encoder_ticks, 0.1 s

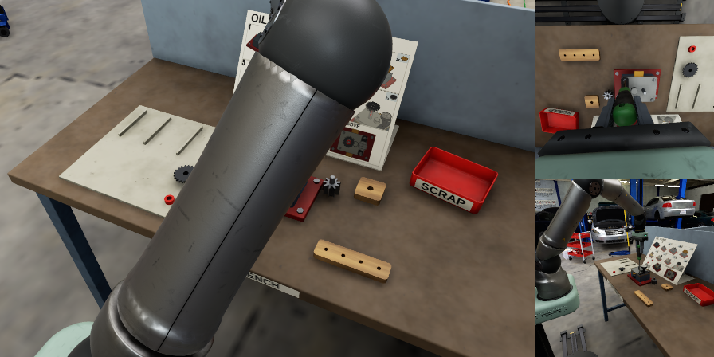R joints 38 36 59 95 -33 67 25, 561 29 241, 0 0 -100, -8 100 0, 33. Torso joints 587. Camera -47 -217 741, 64 31 -70, 43 -90 -1
2478,2460,2717,3134,1670,2815,2330,33,587

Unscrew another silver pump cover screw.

2517,2508,2794,3135,1605,2843,2052,0,588
